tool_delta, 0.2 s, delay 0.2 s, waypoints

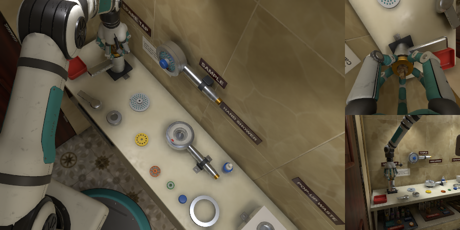R -129 939 669, 0 100 0, -81 0 58, 44, tips 0 -30 146, 30 -9 146, 17 25 147, -18 24 146, -28 -9 146. Camera 1073, 9 92 39, 100 -10 0

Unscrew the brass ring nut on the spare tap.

R502499496499500404486t500516492i477507489m490477488r515482488l522506489
